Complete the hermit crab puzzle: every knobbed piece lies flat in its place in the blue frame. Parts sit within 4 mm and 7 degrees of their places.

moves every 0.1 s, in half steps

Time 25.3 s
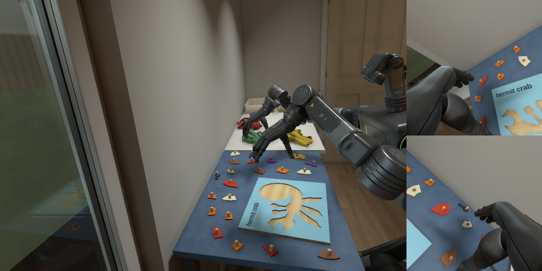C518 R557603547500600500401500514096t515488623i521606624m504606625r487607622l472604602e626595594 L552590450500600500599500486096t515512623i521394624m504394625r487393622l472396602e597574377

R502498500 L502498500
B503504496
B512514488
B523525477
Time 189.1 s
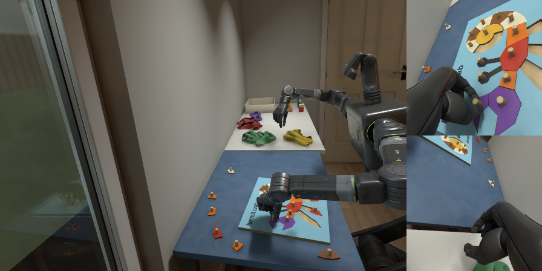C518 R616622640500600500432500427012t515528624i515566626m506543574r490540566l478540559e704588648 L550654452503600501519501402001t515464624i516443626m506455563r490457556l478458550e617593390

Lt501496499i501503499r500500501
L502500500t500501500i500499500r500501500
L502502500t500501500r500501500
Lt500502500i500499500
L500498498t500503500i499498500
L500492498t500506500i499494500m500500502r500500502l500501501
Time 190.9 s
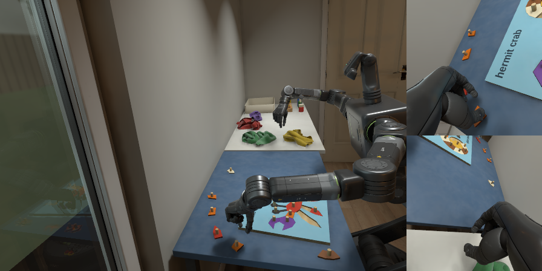C518 R616622640500600500432500427012t515528624i515566626m506543574r490540566l478540559e705588648 L518645429500600501551501414012t515472624i515434626m507457574r490460566l479461559e604592399

L455508467498486502500
L472510479498490502500
L486514490
L494518496
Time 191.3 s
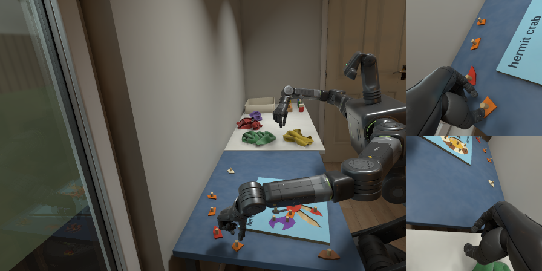C518 R616622640500600500432500427012t515528624i515566626m506543574r490540566l478540559e705588648 L512648425500600500556500417012t515472624i515434626m507457574r490460566l479461560e599593404

L500512498
hold
L502498500
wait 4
L502496502
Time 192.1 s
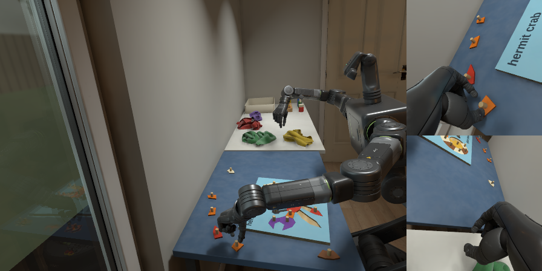C518 R616622640500600500432500427012t515528624i515566626m506543574r490540566l478540559e705588648 L512649425500600500556500417012t515472624i515434626m507457574r490460566l479461560e599594404

hold
hold
hold
L500506498
L500516498
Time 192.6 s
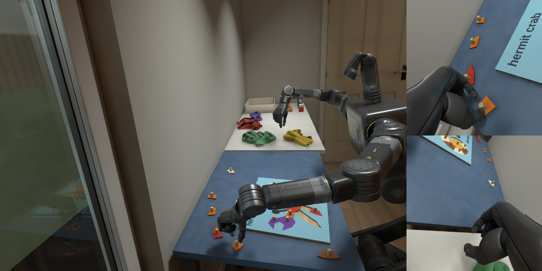C518 R616622640500600500432500427012t515528624i515566626m506543574r490540566l478540559e705588648 L512650425500600500556500417012t515472624i515434626m507457574r490460566l479461560e599594404

L500522498
L500522498t500497500i500503500
L502518498t500495500i500505500
L502508500t500495500i500506500
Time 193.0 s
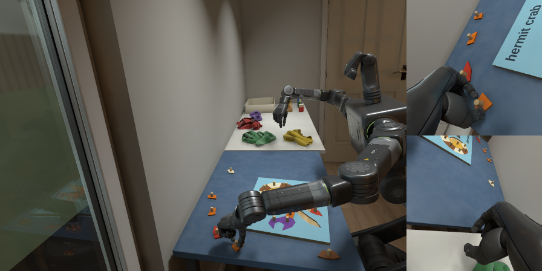C518 R616622640500600500432500427012t515528624i515566626m506543574r490540566l478540559e705588648 L511654425500600500556500417008t515470625i515437626m507457574r490460566l479461560e598596405

L502502500t500495500i501506500
Lt500495500i501506500
Lt500495500i501506500
Lt500497499i500504499
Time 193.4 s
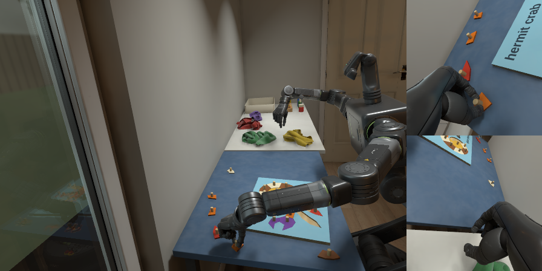C518 R616622640500600500432500427012t515528624i515566626m506543574r490540566l478540559e705588648 L511655425499600500556500417001t515466625i516442626m507457574r490460566l479461560e598596405

L502496500t501492497i501509496m500500498r500500498l500500499
L502486500t501486495i502514494m500500497r500500497l500500497
L504470500t501485495m500500497r500500497l501500497
L510458506500502500500i502514495m500500497r500500497
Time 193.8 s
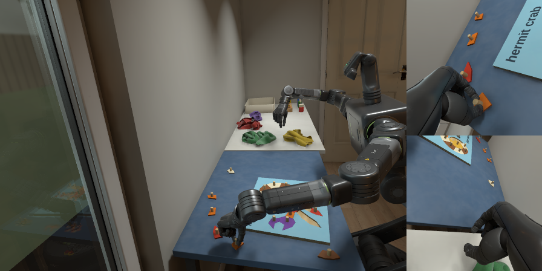C518 R616622640500600500432500427012t515528624i515566626m506543574r490540566l478540559e705588648 L512652425500600500556500417000t515465624i516443625m507457571r490460564l479461557e599595404

L522454512500506500500t502485495m500500497r500500497l501499497e514476482
L543456529498514500500m500500497r500500497
L565460543496520498500m500500497r500500497l500500498
L583472556494526498500m500500497r500500497l500500498
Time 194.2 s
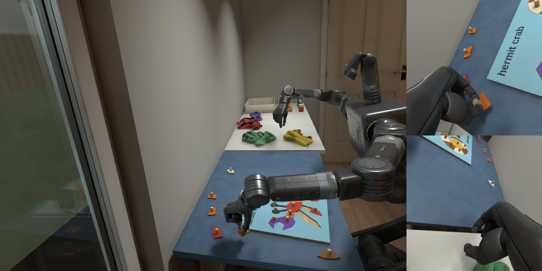C518 R616622640500600500432500427012t515528624i515566626m506543574r490540566l478540559e705588648 L520644431500600498548498412000t514465624i516443626m507456567r490460560l479460554e605591399

L591482564494530498500
L597490568496532498500m500500497r500499498l500499498
L597492568496532498500
L597494566494530500500
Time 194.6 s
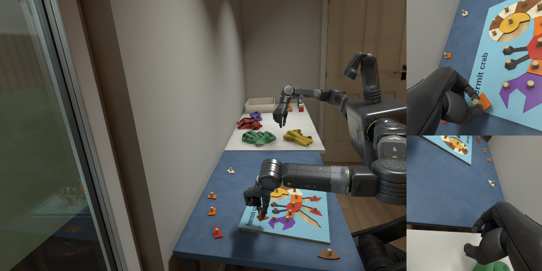C518 R616622640500600500432500427012t515528624i515566626m506543574r490540566l478540559e704588648 L540641445500600494527494404000t514465624i516443626m507456564r491459557l479460552e613590392

L597496566494532500500m500499499r499499499l500499499
L597498566496532500500
L597500568496532500500
L597504568496530500500t503486495r500499499e502490498
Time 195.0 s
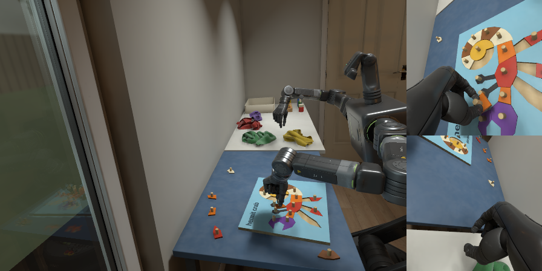C518 R616622640500600500432500427012t515528624i515566626m506543574r490540566l478540559e704588648 L560641459496599489504490401000t515465624i516443626m507455563r490458557l478459551e618590389

L597506566494530500500e496490502
L597504566494532500500e488498508
L595506564496532500500
L585508558498526502500
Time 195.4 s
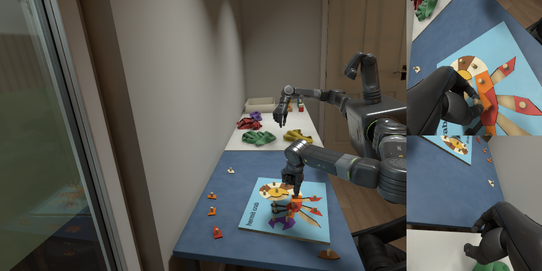C518 R616622640500600500432500427012t515528624i515566626m506543574r490540566l478540559e705588648 L581642473493599486481485403000t515465624i516443626m507455563r490458556l478459551e616589390

L571508547498522502500
L547508533498516500500
L530512521498510500500
L516526510
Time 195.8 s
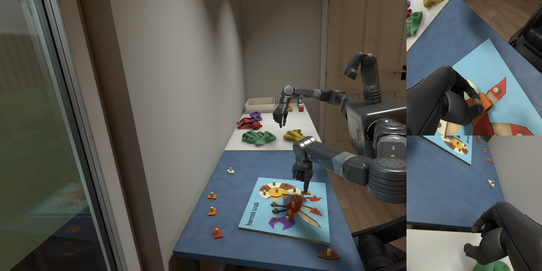C518 R616622640500600500432500427012t515528624i515566626m506543574r490540566l478540559e704588648 L592645481490598485470483406000t515465624i516443626m507455563r490458556l478459551e611590393

L508538504500502498500
L504528498
L500510498502500500500
hold
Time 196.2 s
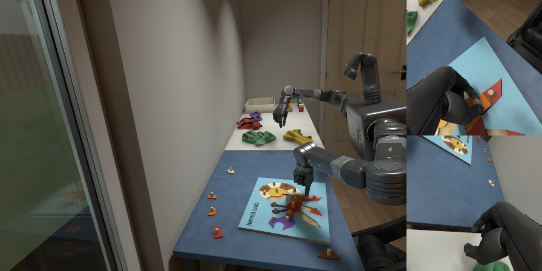C518 R616622640500600500432500427012t515528624i515566626m506543574r490540566l478540559e704588648 L593650482490598485469483407000t515465624i516443626m507455563r490458556l478459551e611591394

hold
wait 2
L500498498
L500498496
hold
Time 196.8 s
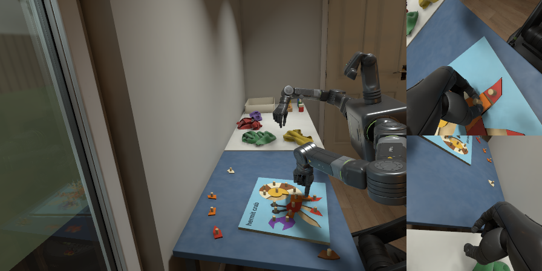C518 R616622640500600500432500427012t515528624i515566626m506543574r490540566l478540559e704588648 L593650481490598486469483406000t515465624i516443626m507455563r490458556l478459551e611591394

hold
hold
L500502498502494500500
L498506498506488500500
L500508498506490500500
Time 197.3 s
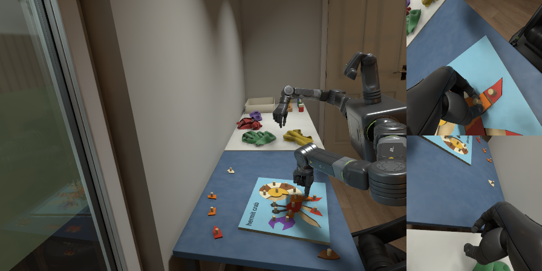C518 R616622640500600500432500427012t515528624i515566626m506543574r490540566l478540559e704588648 L593651481491599487473485405000t515465624i516443626m507455563r490458556l478459551e612592393

L502508498
L502504502
L502502504
L500502500508500494500
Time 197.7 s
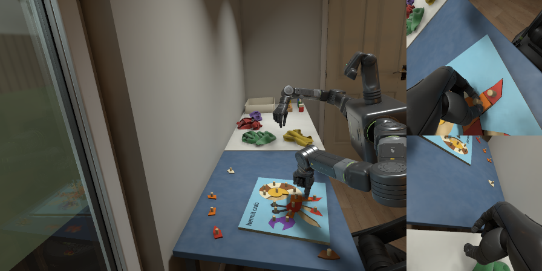C518 R616622640500600500432500427012t515528624i515566626m506543574r490540566l478540559e704588648 L593652482491599488474486404000t515465624i516443625m507455563r490458556l478459551e613592393

L498504494516500490500
L496506492520500488500
L496506492518500488500
L496504494512500492500
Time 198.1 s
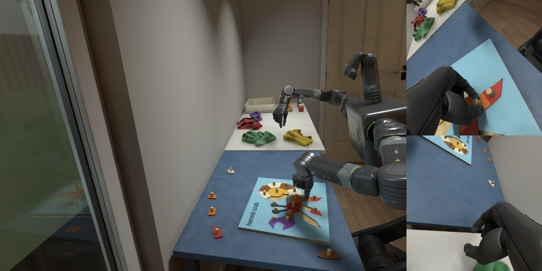C518 R616622640500600500432500427012t515528624i515566626m506543574r490540566l478540559e704588648 L593654481499600500474500404000t515465624i516444625m507455563r490458556l478459551e617593390

L498500496
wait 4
L502500500
hold
L502502498
hold
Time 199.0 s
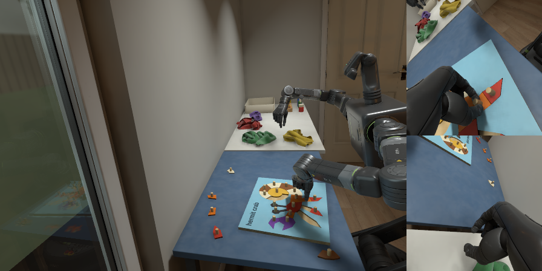C518 R616622640500600500432500427012t515528624i515566626m506543574r490540566l478540559e704588648 L592654481500600503474503404000t515465624i516444625m507455563r490458556l478459551e617593389

L502500498
hold
Lt501493498i501507498
L502502498t501500500i500501500
Lt500501500i500499500
Lt500502500i500499500
Lt500502500i500498500
L500496500t500503500i499497500
L500488500t500507500i499492499m500500502r500500503l500500502
